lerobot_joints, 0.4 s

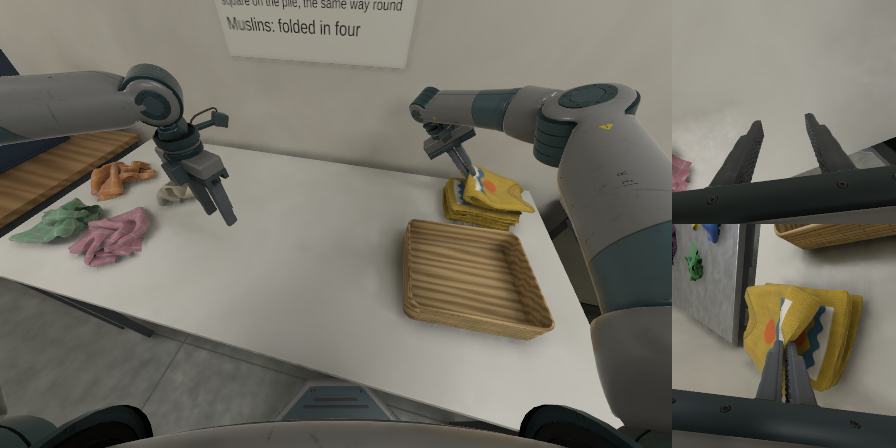R joints 98 22 -118 56 -101 106 -137, 732 -421 142, -19 -69 -70, 16 68 -71, 5. L joints 108 54 -101 121 101 -88 35, 509 273 188, 0 0 -100, -51 -86 0, 58. Torso joints 659. Base. Head 0 49. Camera 135 1 581, 66 0 -75, 0 -100 0
{"right_j1.pos": 97.6, "right_j2.pos": 22.4, "right_j3.pos": -118.4, "right_j4.pos": 56.4, "right_j5.pos": -101.3, "right_j6.pos": 105.7, "right_j7.pos": -136.5, "right_grip.pos": 4, "left_j1.pos": 108.2, "left_j2.pos": 54.0, "left_j3.pos": -101.1, "left_j4.pos": 121.2, "left_j5.pos": 100.8, "left_j6.pos": -87.6, "left_j7.pos": 35.4, "left_grip.pos": 45, "t1.pos": 659.3, "forward.pos": 0.0, "left.pos": 0.0, "turn_left.pos": 0.0, "pan.pos": 0.0, "tilt.pos": 48.7}

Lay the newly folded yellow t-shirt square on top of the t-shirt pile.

{"right_j1.pos": 95.0, "right_j2.pos": 20.2, "right_j3.pos": -118.3, "right_j4.pos": 54.1, "right_j5.pos": -101.5, "right_j6.pos": 104.4, "right_j7.pos": -135.5, "right_grip.pos": 5, "left_j1.pos": 108.2, "left_j2.pos": 54.0, "left_j3.pos": -101.1, "left_j4.pos": 121.2, "left_j5.pos": 100.8, "left_j6.pos": -87.6, "left_j7.pos": 35.4, "left_grip.pos": 45, "t1.pos": 659.4, "forward.pos": 0.0, "left.pos": -0.1, "turn_left.pos": 0.0, "pan.pos": 0.0, "tilt.pos": 48.6}
